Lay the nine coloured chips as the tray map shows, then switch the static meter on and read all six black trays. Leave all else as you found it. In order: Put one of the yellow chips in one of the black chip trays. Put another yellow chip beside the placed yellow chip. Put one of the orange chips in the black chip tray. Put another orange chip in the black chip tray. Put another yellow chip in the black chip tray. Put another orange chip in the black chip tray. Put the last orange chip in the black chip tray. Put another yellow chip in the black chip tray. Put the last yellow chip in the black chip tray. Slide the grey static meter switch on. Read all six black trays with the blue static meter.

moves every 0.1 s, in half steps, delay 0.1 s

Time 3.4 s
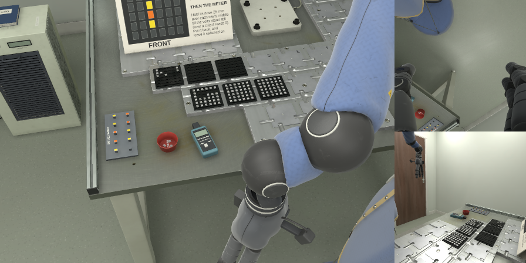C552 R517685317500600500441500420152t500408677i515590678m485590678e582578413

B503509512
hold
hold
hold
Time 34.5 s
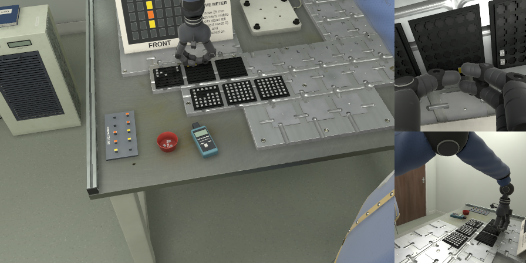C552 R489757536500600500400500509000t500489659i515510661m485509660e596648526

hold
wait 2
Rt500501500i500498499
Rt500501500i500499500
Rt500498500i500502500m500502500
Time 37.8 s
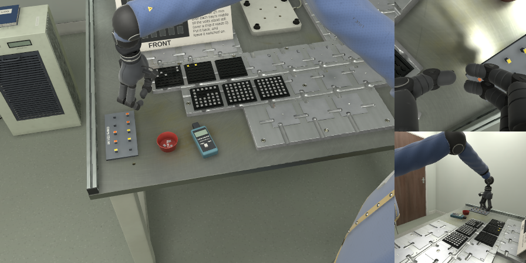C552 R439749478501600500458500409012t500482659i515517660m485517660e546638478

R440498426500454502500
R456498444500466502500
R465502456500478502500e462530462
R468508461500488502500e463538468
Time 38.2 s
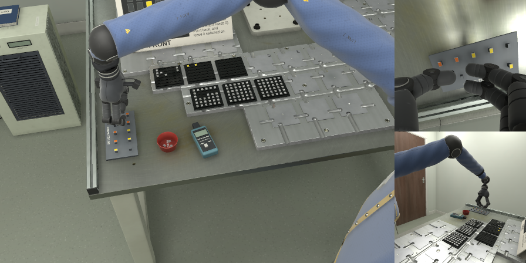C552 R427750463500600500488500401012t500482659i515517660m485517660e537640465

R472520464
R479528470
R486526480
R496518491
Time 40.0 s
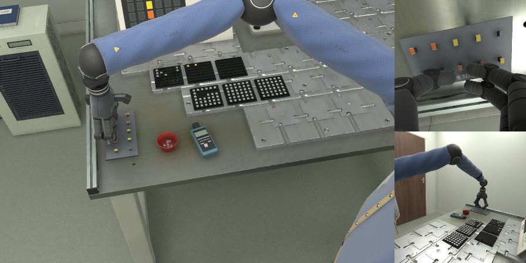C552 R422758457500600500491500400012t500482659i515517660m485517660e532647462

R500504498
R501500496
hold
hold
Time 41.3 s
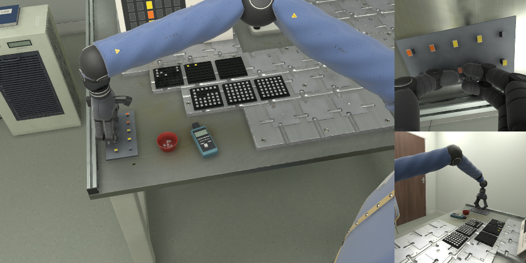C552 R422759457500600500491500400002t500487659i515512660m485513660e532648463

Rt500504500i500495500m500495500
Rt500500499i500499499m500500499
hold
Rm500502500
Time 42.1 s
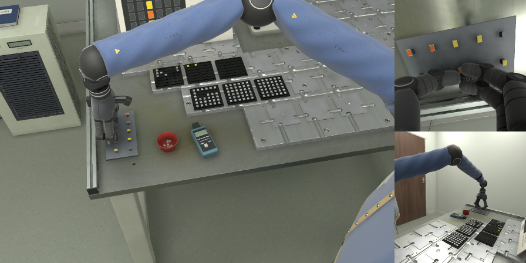C552 R422759457500600500491500400000t500489659i515511660m485508659e532648463

R504476501i500497499
R509464506
R515462514500502498500
R521466524500508498500
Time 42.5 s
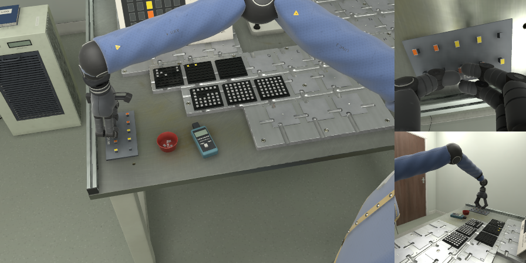C552 R423754458500600500491500400000t500489659i515511661m485508659e534644464

R531476534500520500500
R545484552500532500500
R558490566500544500500e543496568
R567494578500552500500
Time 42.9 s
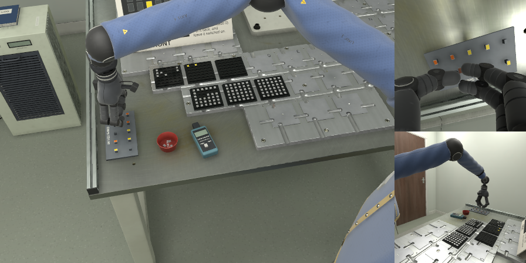C552 R432750470500600500469500405000t500489659i515510661m485508659e542641475

R573496582500556498500
R574498584500558498500
R572498584500556498500e558512576
R572498586500556498500e561510571
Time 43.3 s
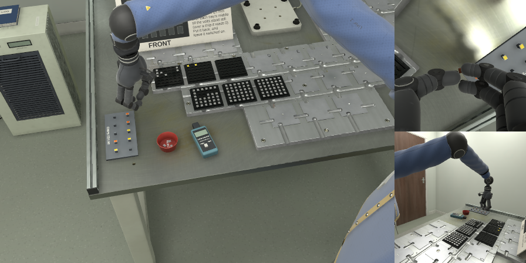C552 R445750486499600500437500422000t500489659i515510661m485508659e556642494

R572496584500558500500e562508567
R574498584500558498500e561496552
R574496584500556498500e560496548
R572496584500556498500e562506550
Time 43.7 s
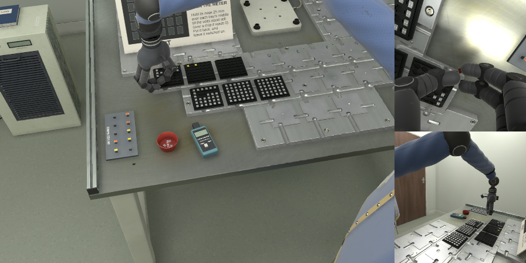C552 R463749507500600500409500459000t500489659i515510661m485508659e571641507

R572498584500556500500e559514552
R569498581500554500500
R558496568500546500500
R543498550500534498500
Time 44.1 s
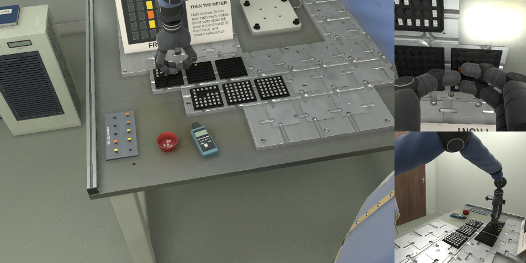C552 R475750522499600500400499494000t500489659i515510661m485508659e585643518

R534502537500522498500
R531506534500512498500
R529514532500506498500e517512514
R524524527e513516514
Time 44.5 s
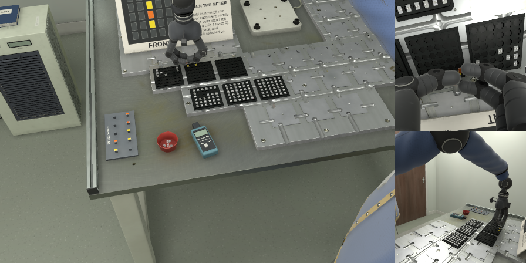C552 R483751531500600500400500508000t500489659i515510661m485508659e591645522

R517526516e508516510
R509520506
R502510499502500500500
hold
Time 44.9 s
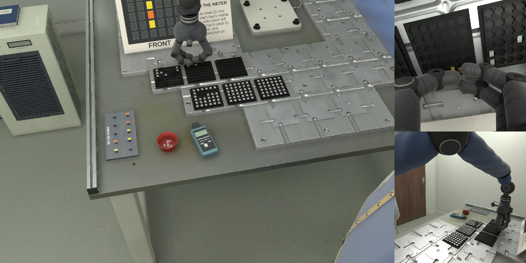C552 R486756535500600500400500509000t500489659i515510661m485508659e592647524

hold
hold
hold
hold
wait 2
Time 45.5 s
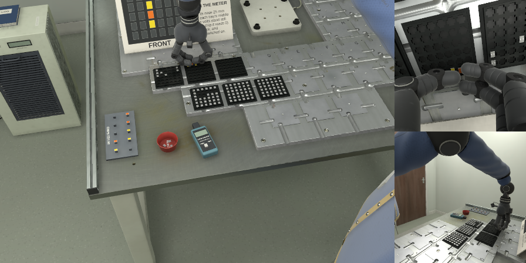C552 R486757535500600500400500509000t500489659i515510661m485508659e592647524

hold
R499496498
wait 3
R501500496
R501504496500498500500
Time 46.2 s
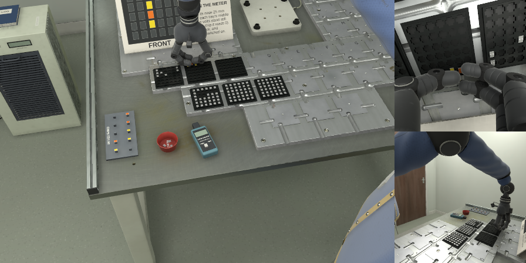C552 R485757535500600500400500509000t500489659i515510661m485508659e592647524

hold
R500498498
hold
hold
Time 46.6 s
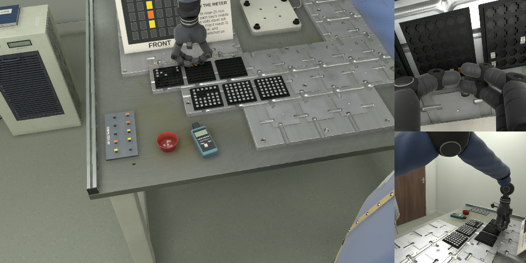C552 R485757535500600500400500508000t500489659i515510661m485508659e592648524

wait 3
Rt500501500i500498499
Rt500499500i500499500
Rt500498500i500502500m500502500
Rt500497500i500503500m500503500
Rt500494500i500507500m500507500
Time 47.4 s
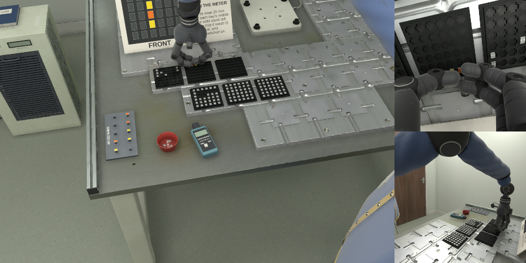C552 R485757535500600500400500508000t500487659i515511661m485509659e592648524

Rm500507501
hold
hold
Ri500500499
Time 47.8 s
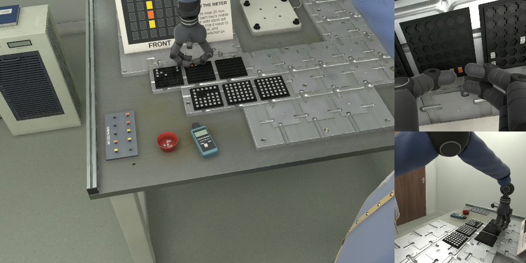C552 R485757535500600500400500508012t500482659i515517660m485517660e592648524

Rm500501500
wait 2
R499484496
R496470491
R487462478500498500500
R478464464500496500500
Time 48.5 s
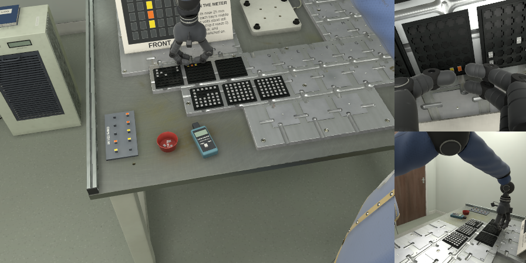C552 R485754534500600500400500508012t500482659i515517660m485517660e591646523

R468474453500486500500
R464484446500474500500e460488472
R450492428500460500500e446488462
R436494408500448500500e431490452
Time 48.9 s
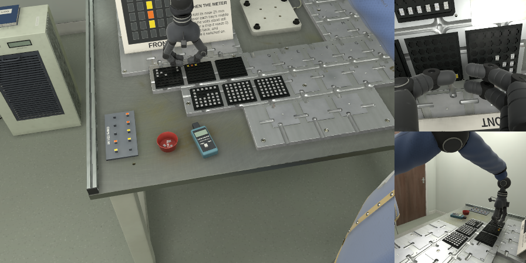C552 R478750524500600500400500494012t500482659i515516660m485517660e584642516

R429496396500442500500e425492446
R429498396500440500500e424492440
R429498396500440500500e425492436
R429496396500440502500e424494432
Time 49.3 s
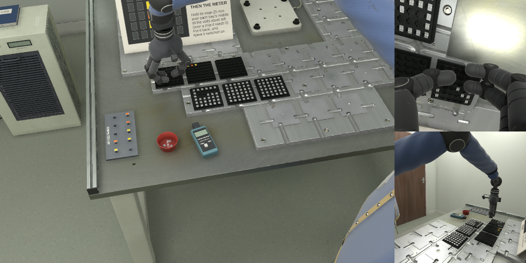C552 R463750503501600500412501453012t500482659i515517660m485517660e568639503

R427496396500440502500e425496428
R429498396500440502500e424500424
R427498396500442502500e425500418
R429498396500442502500
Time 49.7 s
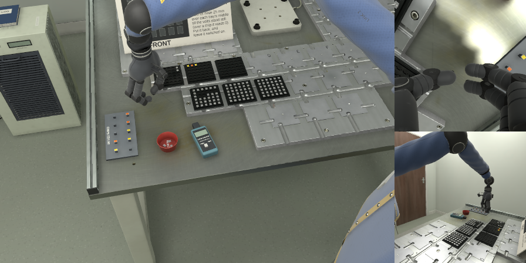C552 R447749481500600500440500420012t500482659i515517660m485517660e553637487

R428496398500442502500
R433496403500444500500
R445498421500454500500
R459500439500466502500e461506439
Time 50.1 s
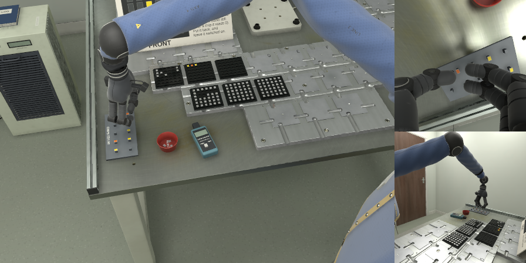C552 R432749460501600500478500402012t500482659i515517660m485517660e540637468

R468502453500480502500
R472508456501490502500
R473520460500496502500
R479528466
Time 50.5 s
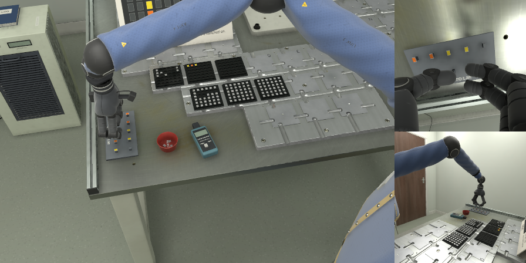C552 R425752450500600500492500400012t500482659i515517660m485517660e535640459

R488526481
R497518489
R501508496
hold
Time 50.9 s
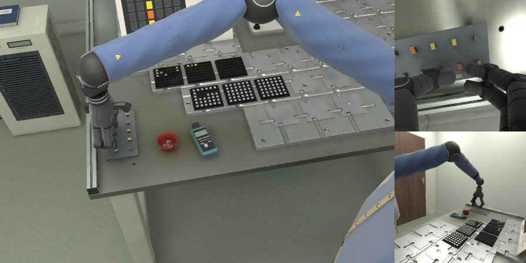C552 R423756447500600500491500400012t500482659i515517660m485517660e533643458

hold
hold
R500498498
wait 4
R502498499
hold
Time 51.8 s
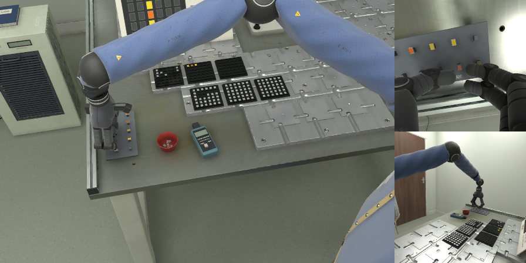C552 R423757447500600500491500400012t500482659i515517660m485517660e533643459

hold
hold
R502506499
R502512499
R502512499
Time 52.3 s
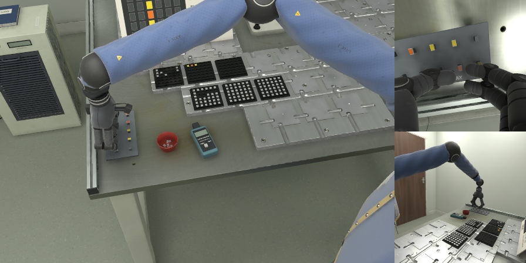C552 R423758447500600500491500400012t500482659i515517660m485517660e533644459

R500504498
R500500498
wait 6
Rt500505499i500495500m500495500
hold
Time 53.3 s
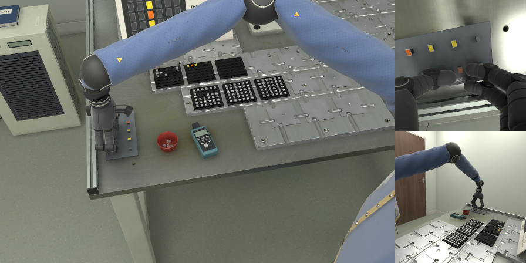C552 R423759448500600500491500400012t500482659i515516660m485517660e532644460

Rt500505500m500495500
Rt500504500i500495500m500495500
Ri500495500m500495500
Rt500504500i500495500m500495500
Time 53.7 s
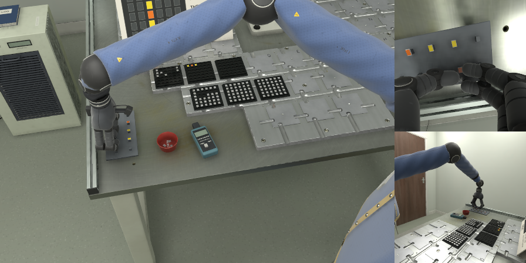C552 R423759448500600500491500400000t500488659i515511660m485510660e532644460

Rt500500499i500500499m500500499
Ri500499499
Rm500502500
Rt500502499i500498499m500499500
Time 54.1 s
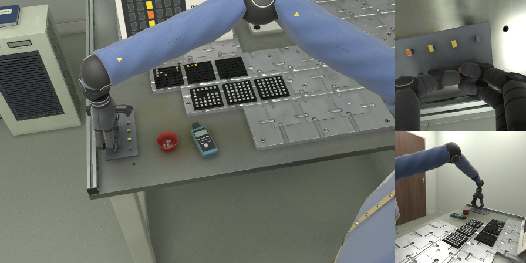C552 R423759448500600500491500400000t500488658i515510660m485509659e532644460

Rt500502500
R500494498
R500486498
R502472499
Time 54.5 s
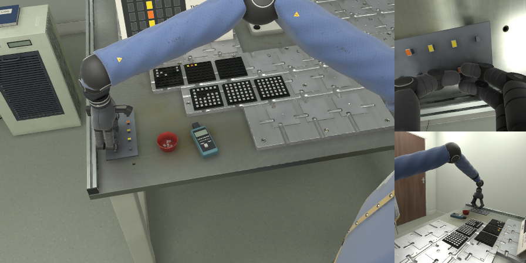C552 R423758448500600500491500400000t500488659i515510660m485508659e533644459

R504458501
R510450509500502500500
R517448516500508500500
R531456534500520498500e524476520
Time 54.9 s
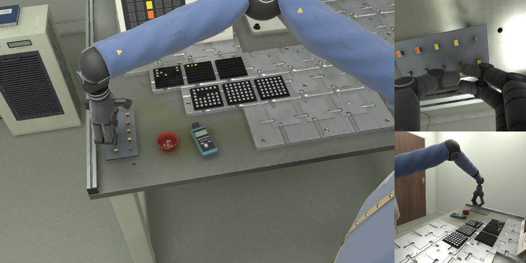C552 R424750449500600500490500400000t500488659i515510660m485508659e536639460

R547466559500534498500
R565480578500544500500
R578492595500552500500
R584496603500556498500e564506598
